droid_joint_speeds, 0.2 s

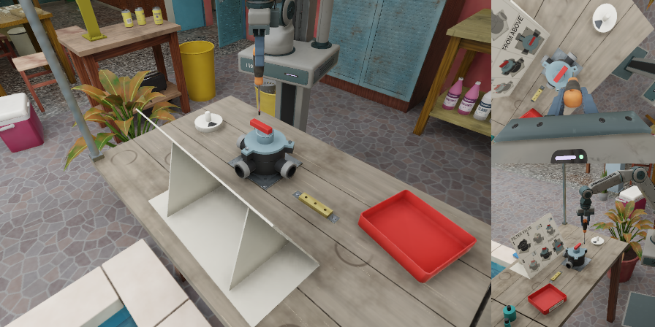R joints -2 31 33 82 -17 72 97, 564 225 302, 0 0 -100, -87 -49 0, 30. Torso joints 593. Camera 1201 613 581, -63 -44 -65, -55 83 -3

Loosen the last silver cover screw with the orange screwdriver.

[-0.24, -0.06, -0.40, 0.14, 0.22, -0.19, 1.47, 0.82, 0.000]
